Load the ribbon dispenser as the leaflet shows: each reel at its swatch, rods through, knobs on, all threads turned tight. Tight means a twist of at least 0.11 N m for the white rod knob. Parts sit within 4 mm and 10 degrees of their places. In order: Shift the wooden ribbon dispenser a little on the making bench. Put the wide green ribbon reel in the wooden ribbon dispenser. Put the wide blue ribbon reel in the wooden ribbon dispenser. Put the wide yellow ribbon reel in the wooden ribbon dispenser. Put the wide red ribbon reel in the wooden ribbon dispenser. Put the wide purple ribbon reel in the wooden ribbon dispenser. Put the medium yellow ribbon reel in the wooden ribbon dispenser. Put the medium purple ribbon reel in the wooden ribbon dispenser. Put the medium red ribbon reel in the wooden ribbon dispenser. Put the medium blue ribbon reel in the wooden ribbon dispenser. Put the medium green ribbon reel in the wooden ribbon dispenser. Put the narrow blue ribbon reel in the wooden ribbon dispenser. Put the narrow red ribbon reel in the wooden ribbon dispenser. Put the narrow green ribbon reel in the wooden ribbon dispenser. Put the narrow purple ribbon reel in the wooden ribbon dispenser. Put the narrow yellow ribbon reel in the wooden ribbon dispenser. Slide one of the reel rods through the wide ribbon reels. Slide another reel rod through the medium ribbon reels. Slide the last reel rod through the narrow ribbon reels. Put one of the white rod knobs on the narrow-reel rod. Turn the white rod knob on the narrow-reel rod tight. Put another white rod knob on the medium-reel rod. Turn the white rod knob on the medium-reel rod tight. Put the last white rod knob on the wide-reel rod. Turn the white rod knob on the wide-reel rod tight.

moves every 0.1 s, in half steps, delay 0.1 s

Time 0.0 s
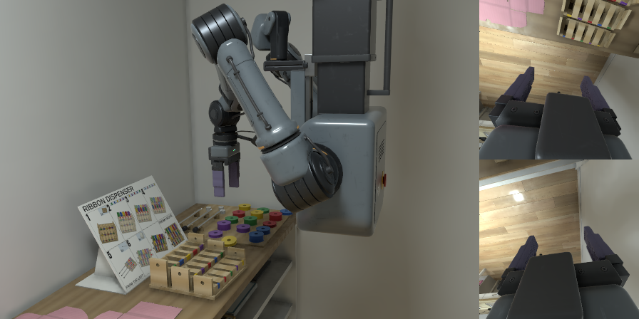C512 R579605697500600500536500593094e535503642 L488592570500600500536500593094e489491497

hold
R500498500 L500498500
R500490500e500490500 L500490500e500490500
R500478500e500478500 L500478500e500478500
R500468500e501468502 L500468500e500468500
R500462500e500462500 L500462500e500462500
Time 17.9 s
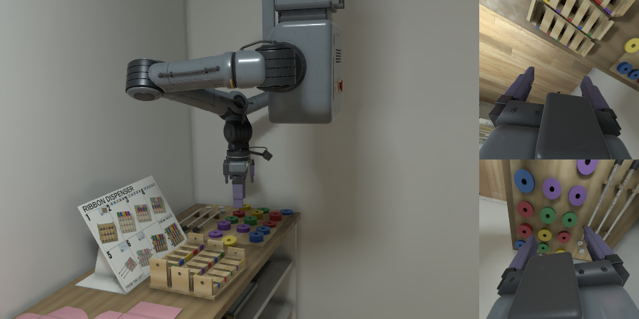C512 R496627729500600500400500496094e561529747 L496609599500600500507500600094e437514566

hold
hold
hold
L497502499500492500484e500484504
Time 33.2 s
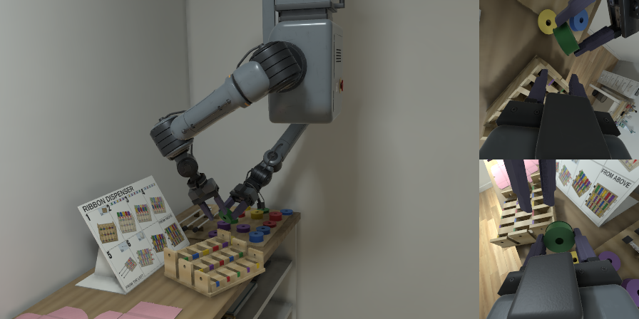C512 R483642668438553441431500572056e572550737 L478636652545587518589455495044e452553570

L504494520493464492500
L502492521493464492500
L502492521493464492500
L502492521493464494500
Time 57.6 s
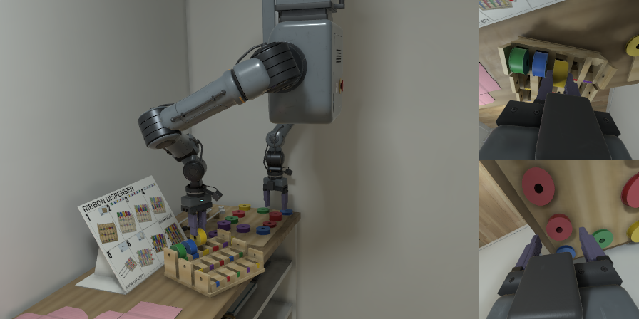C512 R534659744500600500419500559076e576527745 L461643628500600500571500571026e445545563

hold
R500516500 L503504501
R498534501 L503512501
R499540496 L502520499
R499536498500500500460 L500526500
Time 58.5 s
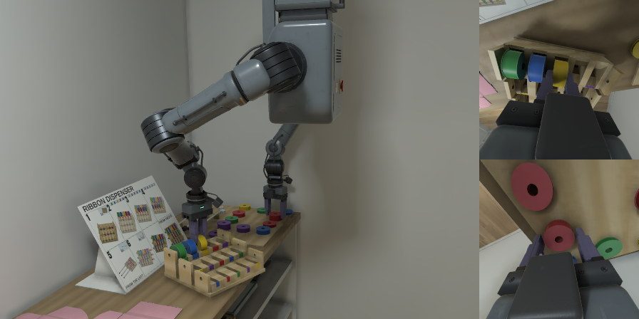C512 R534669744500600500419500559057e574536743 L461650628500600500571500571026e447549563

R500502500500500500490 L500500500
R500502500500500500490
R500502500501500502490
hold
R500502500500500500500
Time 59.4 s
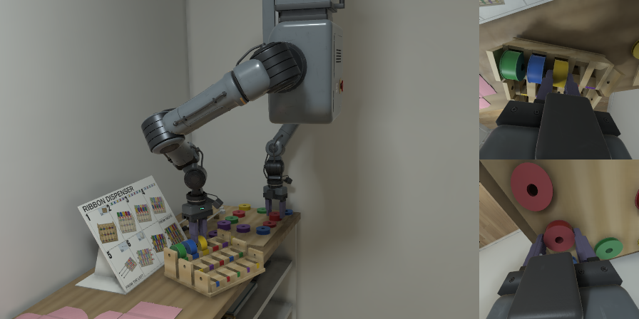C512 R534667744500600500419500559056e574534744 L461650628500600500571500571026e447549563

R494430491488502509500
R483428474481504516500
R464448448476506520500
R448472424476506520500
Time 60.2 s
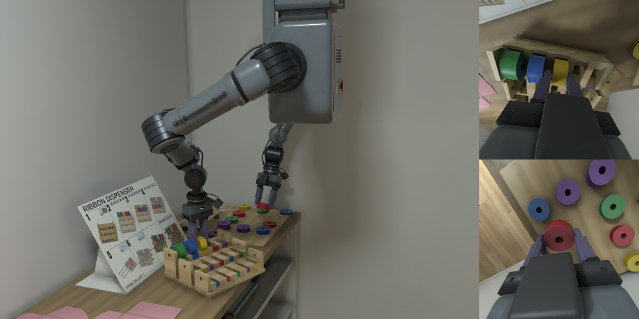C512 R517650718473592471424498565056e577523746 L461649628500600500571500571034e446548563

R441486412476504520500 L510454520506500493500
R441486412476506520500 L520454539512500487500
R442486413477506522500e491536493 L530462559518500480500
R441486412477504522500e490542491 L536474574523502476500
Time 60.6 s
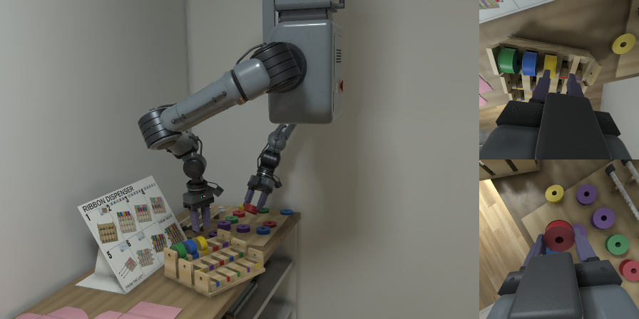C512 R504647699458580457427498568056e576530744 L465639636509599509570487570044e445546562

R440484414478504520500 L541478581525502475500e506510510
R443486411478504520500 L541478581526502474500e509512512
R441486412477506522500 L541476581526502474500e513516512
R444486415476506520500 L539480577525500475500e515520516
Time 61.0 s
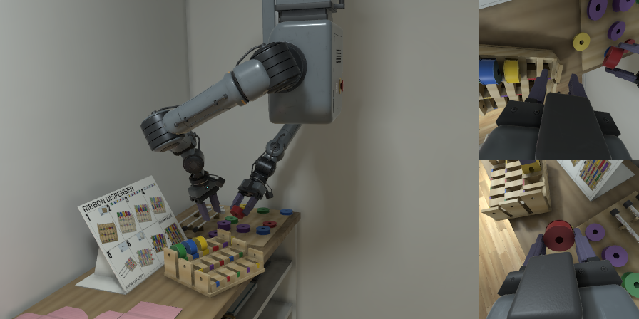C512 R491644679445564446429499571056e574542740 L474634654528592526566461564044e447549565

R455488430481504516500 L532484563520500479500
R466492453487502512500 L522488543514500486500
R482496477 L511492522508500493500
R495498493
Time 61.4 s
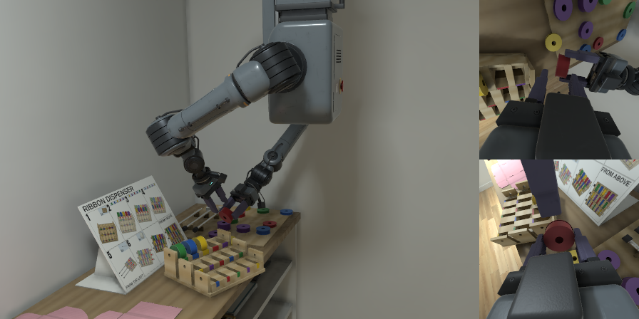C512 R483642668439553441431500572056e573551736 L479631664538585536561448559044e450552568

hold
L500500500
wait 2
L507518508
L515536516
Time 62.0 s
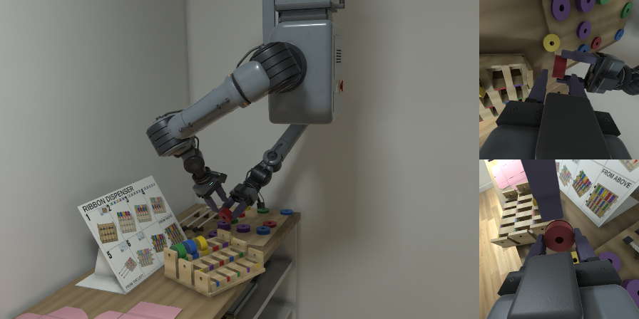C512 R483642668439553441431500572056e573551736 L479632664538585536561447559044e450552569

L519536514
L511524511
L504512505
L501504502
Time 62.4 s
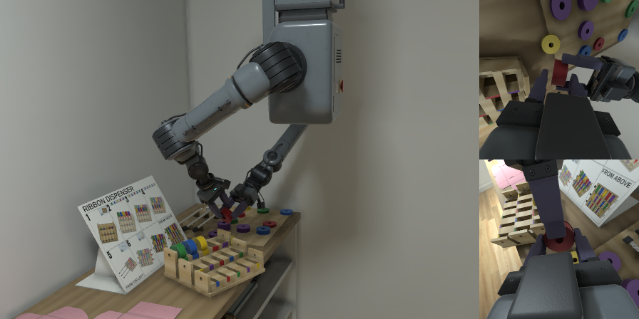C512 R483642668439553441431500572056e573551736 L482638667538585536561447559044e453555572

hold
L500500500500500500460
L500500500500500500460
L500500500500500500460
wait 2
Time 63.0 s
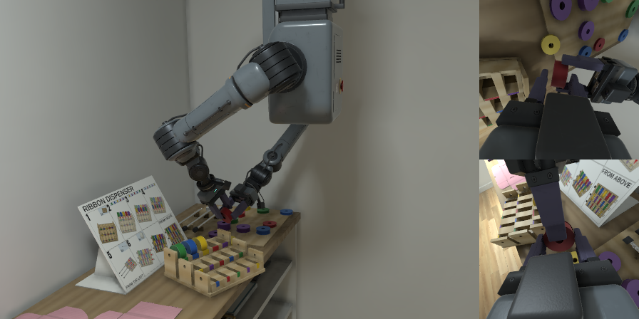C512 R483642668439553441431500572056e573551736 L482639667538585536561447559039e453555572

L500500500500500500469
hold
hold
R500500500500500500520
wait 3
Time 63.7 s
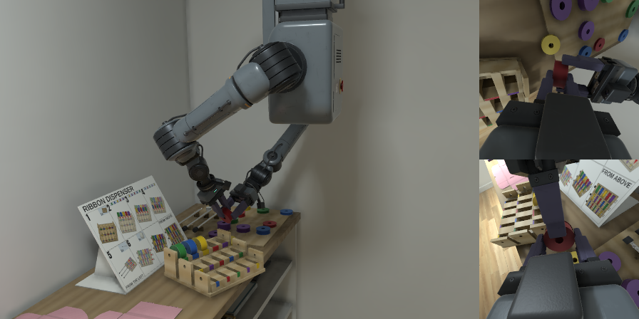C512 R483642668439553441431500572056e573551736 L482639667538585536561447559026e453555572

hold
hold
hold
hold
R503496503502502499500 L497498497499500503500
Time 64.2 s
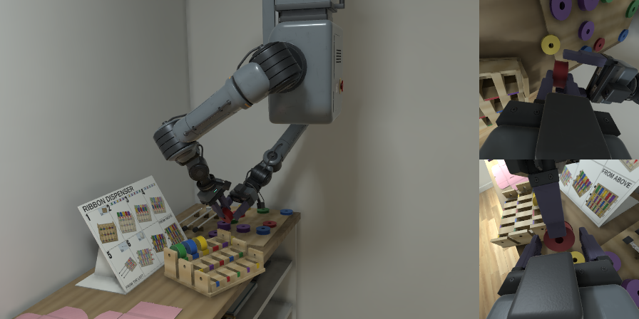C512 R483642668439553441431500572076e573551736 L482639667538585536561447559026e453555572

R511490511506502493500 L489498489496500506500
R520486524511502485500 L483498483491500510500
R522482539517504478500 L480496478487500512500
R516492550520506475500 L479496470486500514500
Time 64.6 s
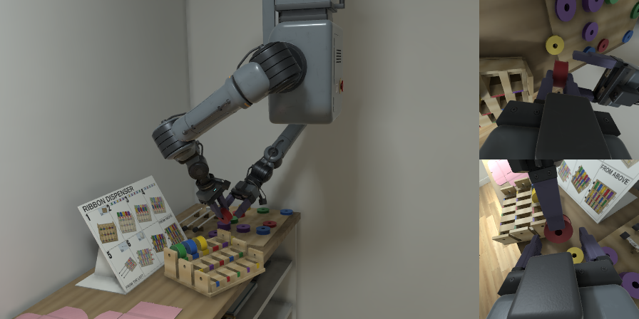C512 R486639672442561446432501573076e574543740 L479638664533589532564454561026e452553572

R501506558522506474500 L476496462484498515500
R490516560521504472500 L475496454483498517500e485474500
R487522564521504472500 L478496451481500518500
R487524564521506472500 L481494447481500518500
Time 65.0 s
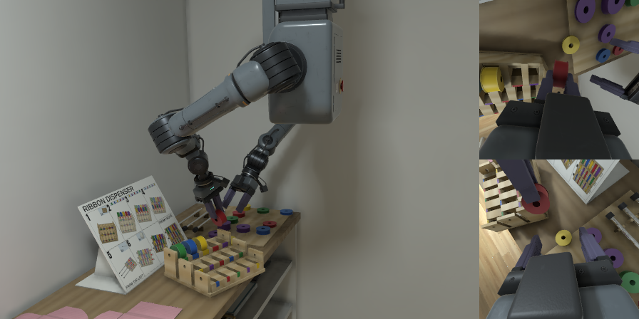C512 R486641684455579459435502576076e570540742 L474637656522595522568469566026e449548571

R486522562521506472500 L484496444483500517500
R484520562524506473500 L482496445483498517500
R487522564524504473500 L483498447481498518500
R488524563521504472500 L486504454484500515500
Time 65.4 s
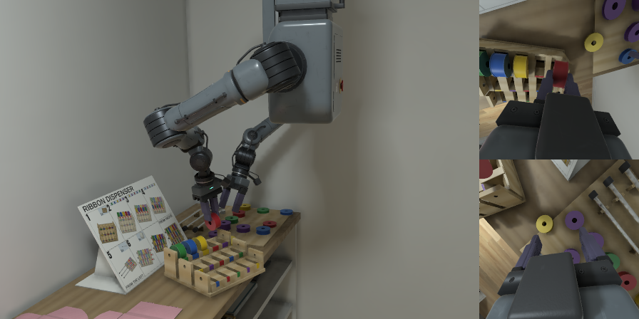C512 R483646698470592475439502580076e562544741 L471636643509599509570488570026e447546570

R487522564521506472500 L489514468489500511500
R486522562521506472500 L493520477492500507500
R486522562521506472500 L499522486495500504500
R488526550519504477500 L499522492496500501500
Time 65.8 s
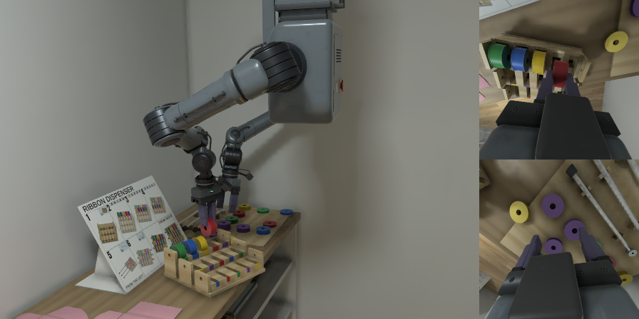C512 R480651712490599491443501582076e550550738 L469640637501600501571498570026e448546570

R494534533513502484500 L499520496
R499536518507502491500 L500514500
R499530507
R500520500502500499500 L500502500
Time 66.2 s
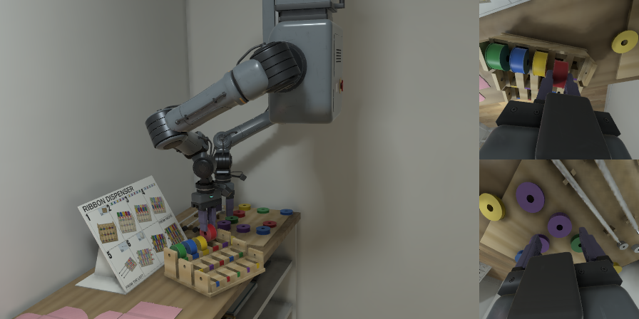C512 R479657719500600499445500583076e543554735 L468643636501600500571500571026e448548571

hold
R500502500
hold
hold
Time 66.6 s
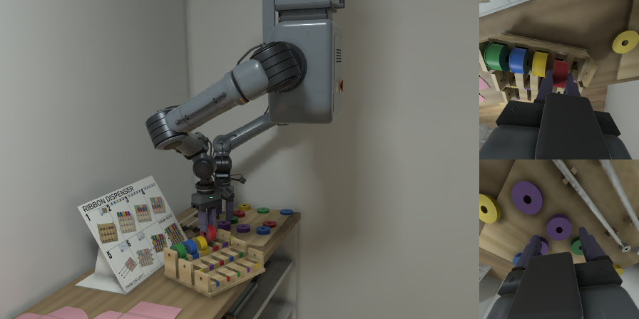C512 R479659719500600500445500583076e543555734 L468643636501600500571499571026e448548570

hold
R497518499 L501504502
R497534499 L501510502
R499538498 L502520499
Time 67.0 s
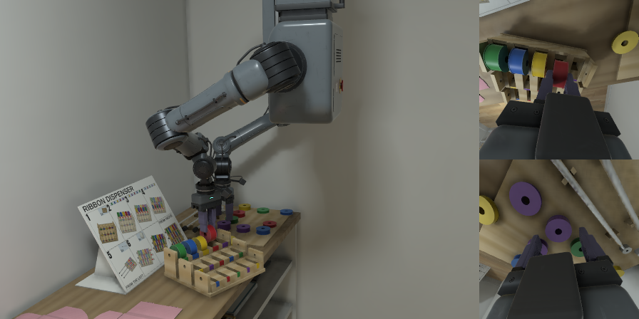C512 R479663719500600500445500583076e542557733 L468645636501600500571500571026e449548571

R498534501500500500460 L502526499e504506505
R500526500500500500460 L500526500
R500516500500500500460 L498518501501500502500
R500508500 L500510500
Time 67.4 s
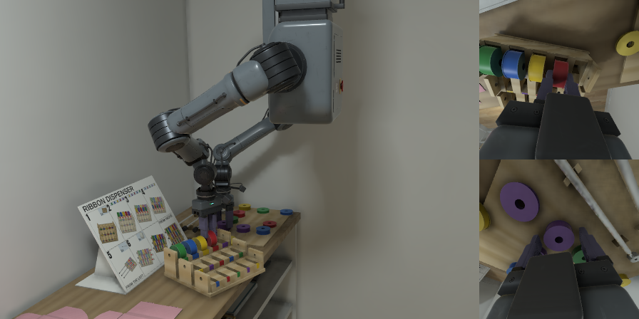C512 R479669719500600500445500583076e540559731 L469650636500600500571500571026e450550572

hold
R500500500500500500460
R500498500500500500460
R500498500500500500490
R501500502500500500490
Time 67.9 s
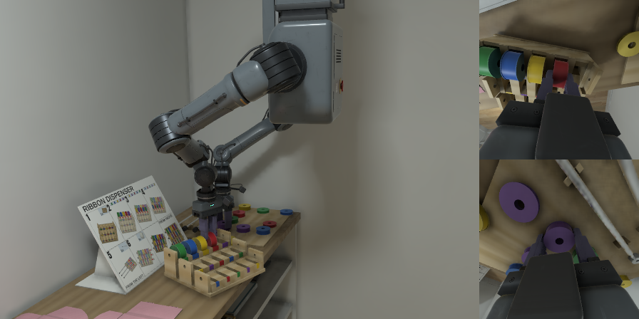C512 R479669719500600500445500583056e540559731 L469650636500600500571500571026e450550572

R501500502500500500490
R500500500
hold
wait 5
R500478500499500503500 L500500500500500500510
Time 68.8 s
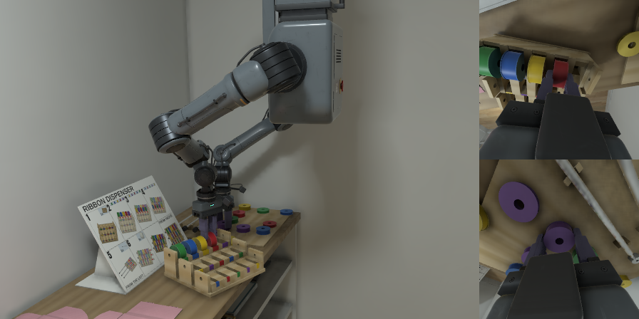C512 R479669719500600500445500583056e540559731 L469650636500600500571500571026e450550572

R500454500498500505500 L500500500500500500508
R502440499490498513500e537458535
R503438490480494521500
R504448473478494526500
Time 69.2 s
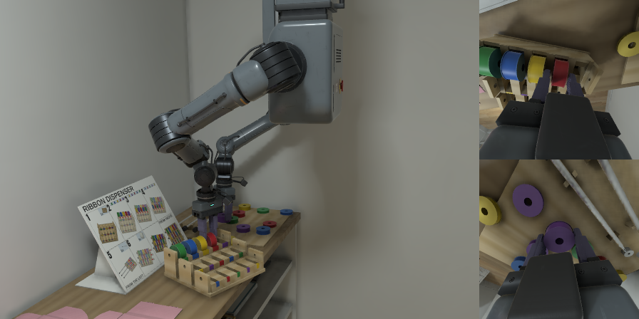C512 R479657718491599493443501582056e548551737 L469650636500600500571500571035e450550572

R503462449477494529500
R506474433477494529500
R507480431477494529500 L500498500
R507482426477494529500 L500482500
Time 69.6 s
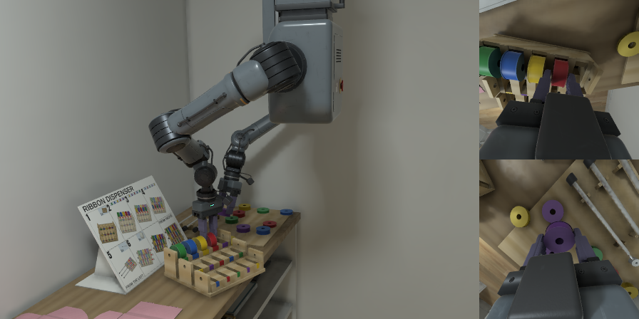C512 R480651705471593476439502579056e561546740 L469650636500600500571500571034e450550572

R505482427477494529500 L501464502501500497510
R505482427477494529500 L504454516506500493500
R507482426477496529500 L511454532513500488500
R508484428477496529500 L519464546519502482500
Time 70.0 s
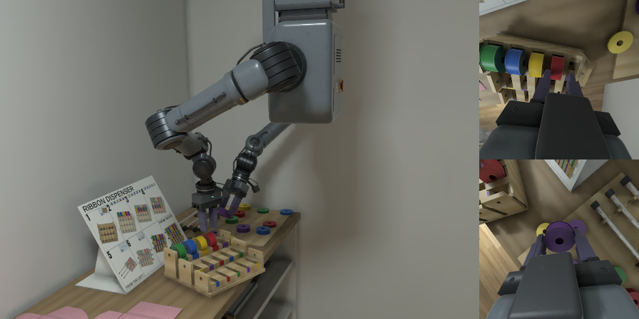C512 R481647689454579459435502576056e568545740 L470641640505600505571493570042e448547570

R506484429477494529500 L520474556523502476500
R505482427477494529500 L523478562524502473500
R507484431479494528500 L523478564524500473500e502508495
R507488443483496522500 L523478564526500474500
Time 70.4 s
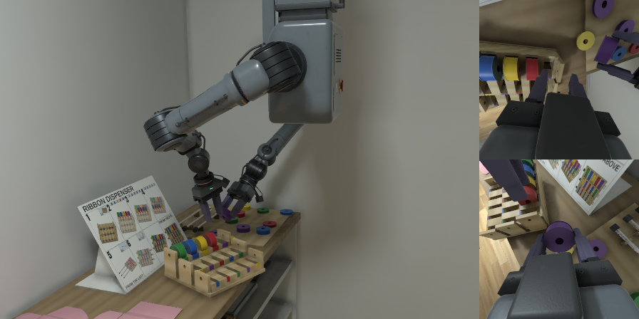C512 R483643673442560445432500573056e573549737 L475636653524595522567468566044e448549568

R504490462489498515500 L522478560525502477500
R501494482492498507500 L517482547520502479500
R500498496 L511488534514500486500
R500500500500500500500 L505494517508500493500
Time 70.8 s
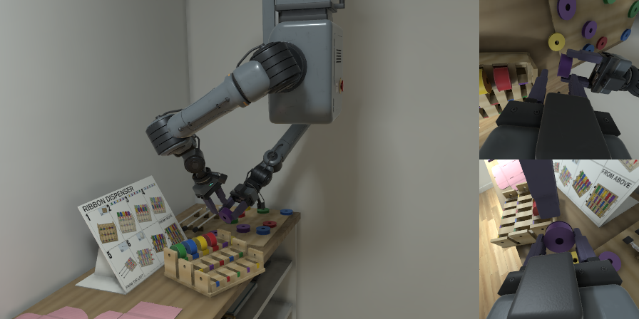C512 R483642668438552441431500572056e574552736 L478632663537586535562449559044e450552568

hold
hold
hold
L509514505
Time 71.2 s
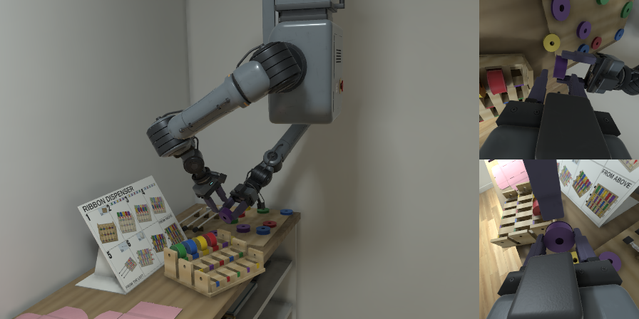C512 R483642668438552441431500572056e574552736 L479631664538585536561447559044e450552568

L515528511
L516528513
L508520510
L503512503
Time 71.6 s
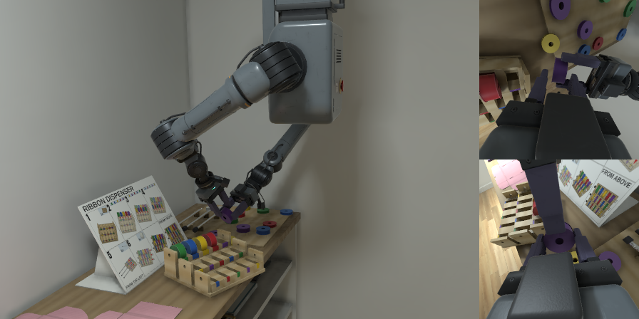C512 R483642668438552441431500572056e574552736 L481637666538585536561447559044e453555571

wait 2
L500500500500500500460
L500500500500500500460
L500500500500500500460
hold
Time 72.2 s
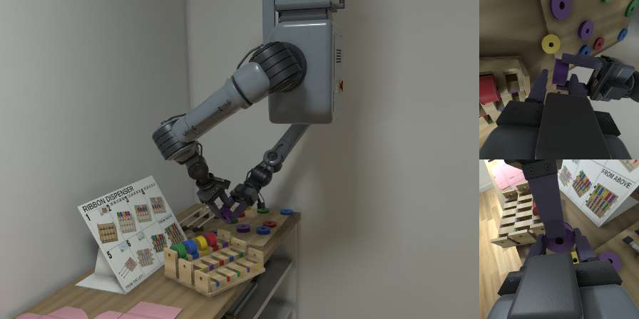C512 R483642668438552441431500572056e574552736 L482637666538585536561447559044e453555571

L500500500500500500461
L497500499
R500500500500500500520
hold
hold
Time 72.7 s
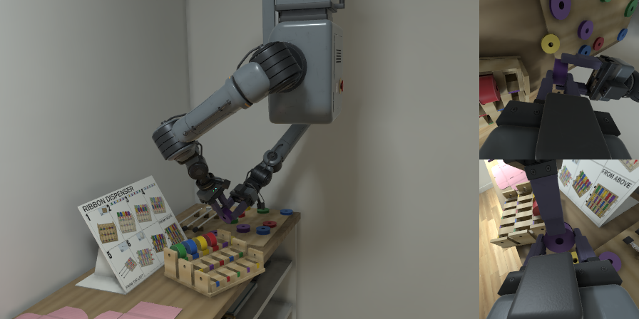C512 R483642668438552441431500572056e574552736 L482637666539585536561447559026e453555571

hold
L500500500
hold
R501498504502500499500
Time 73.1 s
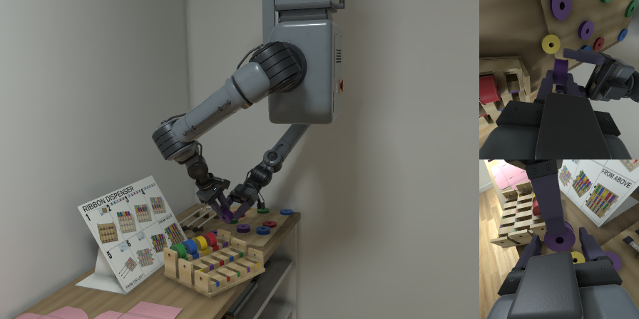C512 R483642668438552441431500572076e574552736 L482637666538585536561447559026e453555571

R514488514507498495500 L496498495497500503500
R527478530515496490500 L490498491492500507500
R529484555525492486500 L487496488489500511500
R522494577530490484500 L484496483488498513500
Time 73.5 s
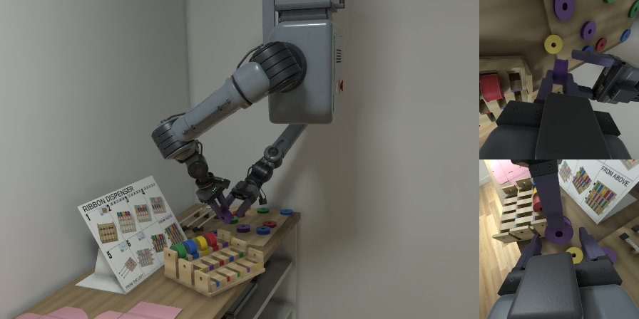C512 R487639673443560445429498571076e575543740 L480637665535588533563452561026e452553572

R516504588531490481500 L482494477487498516500
R513514592530490479500 L482494471483500517500e490474513
R509516593530490479500 L487490468481500518500e489470515
R508516596531490481500 L492488464483498517500
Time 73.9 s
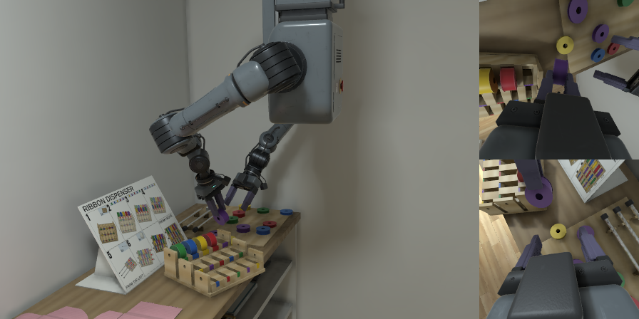C512 R491640692457579457423492564076e573534744 L476636659524594523568467566026e450548574

R509516593531490481500 L500488461483500516500
R511518592531490481500 L500488461483500516500
R510516595533490480500 L500488463483500517500
R509516593532490478500 L500492463484498515500e497478520
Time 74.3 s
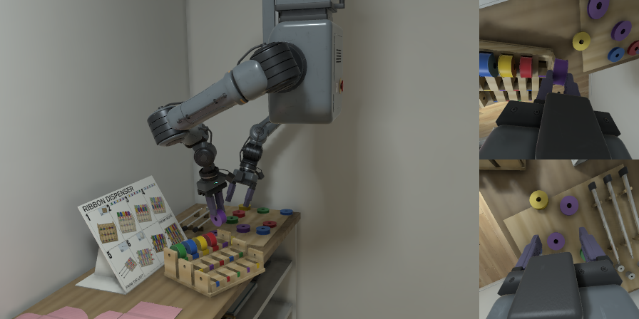C512 R493644713471592475417489555076e570533745 L476633651511599511570484569026e449545576

R508516591530490479500 L501498470486498512500e496472523
R508516591531490481500 L500504474489500511500e500480522
R511518592533490480500 L501518482492500507500e505498513
R511518592533490480500 L501528491495500504500e508508510
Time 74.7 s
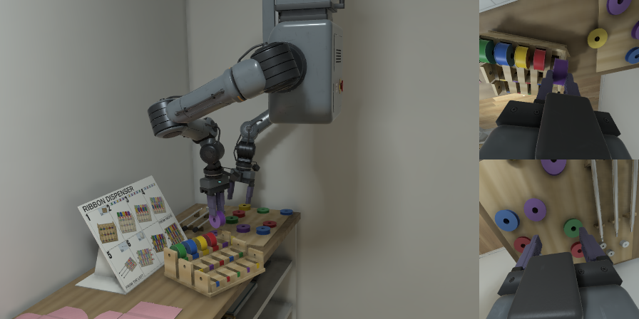C512 R495647734487599497412490546076e564537744 L476633645502600502571497571026e449541580

R509518593533492480500 L500530496
R509516593533492480500 L499526498
R508516591531490481500 L499522498
R509518593531490481500e463516493 L500518500
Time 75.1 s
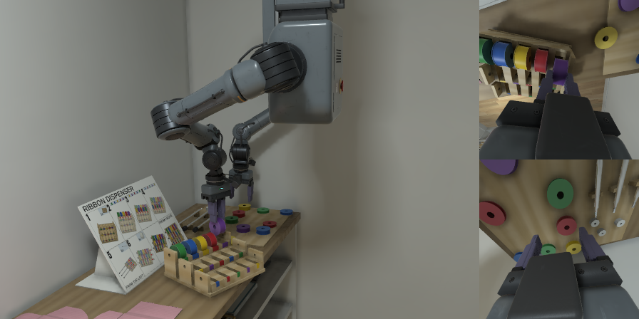C512 R497651755501598520408493538076e558541743 L476640644501600500571499571026e450544580

R509518593533490480500 L500510500
R506518590533490480500 L500504500
R507526572526492485500
R506532553518494491500
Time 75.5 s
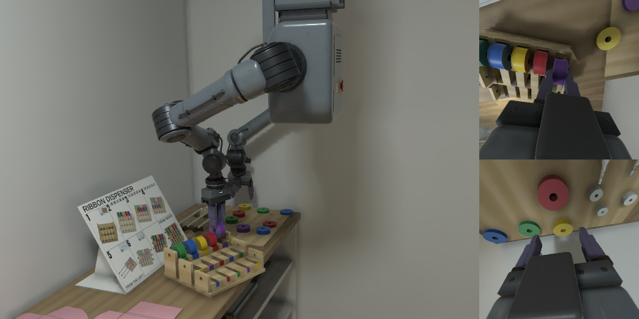C512 R499655774512590542405499530076e550546740 L476642644501600500571499571026e451545580

R504532531
R501526513504500499500
R501516502
R500508500
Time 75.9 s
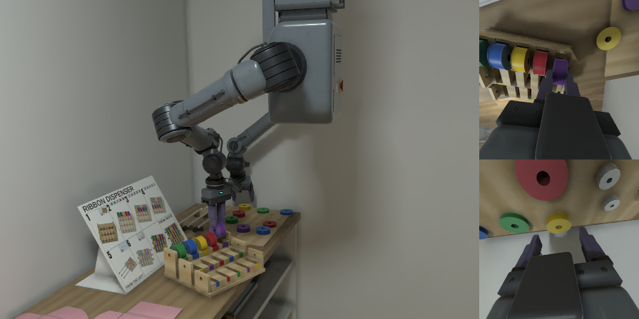C512 R500661781515587548404501528076e546550738 L476642644501600500571499571026e451545580

hold
hold
hold
R503514507 L500504500
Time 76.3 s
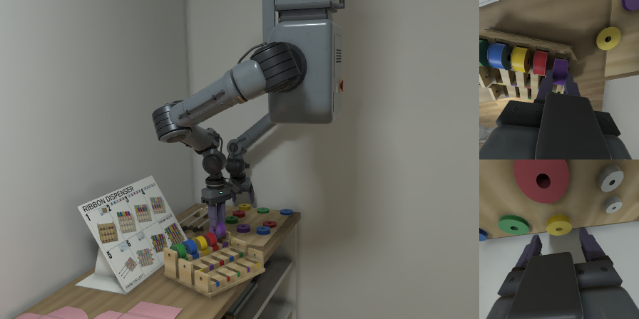C512 R500661780514587548404500528076e546550738 L476642644501600500571499571026e451545580

R506530515 L502512499
R506534515 L502520499
R503530514501500502460 L502526499
R503522512501500502460 L500526500
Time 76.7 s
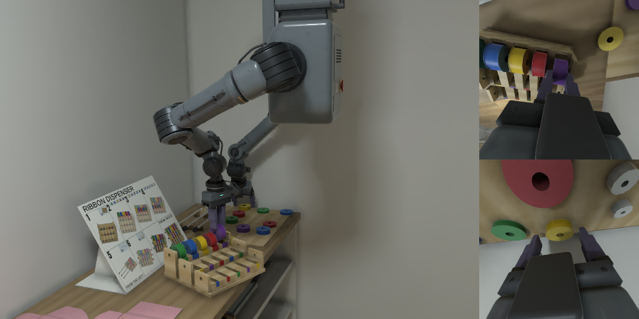C512 R501668784514587548404500529076e544554735 L476645644501600500571499571026e452547581

R503514507500498500460 L500520500
R500506504 L500510500
hold
R500500500500500500460
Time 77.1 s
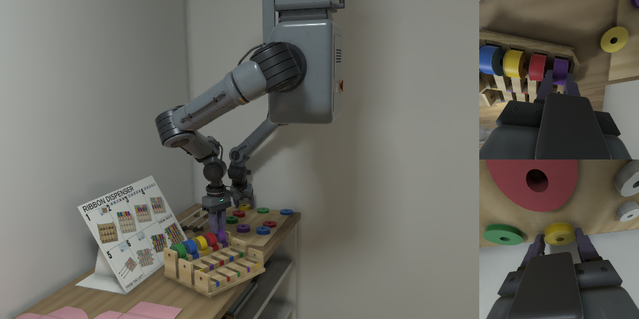C512 R501670785514587548404500528057e543555734 L476648643501600500571499571026e453548581

R500500500500500500490
R500500500500500500490
R500500500500500500490
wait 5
R496478489498502501500 L500500500498500501510
R493454477496504501500 L500500500498500501508
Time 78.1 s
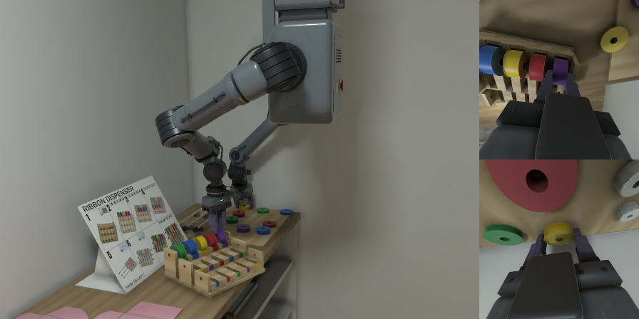C512 R501668783514587547404500528056e544554735 L476648643501600500571500571026e453548581

R492436464490506506500
R490436448481510512500 L500500500
R488454427479512513500
R486476406477512512500
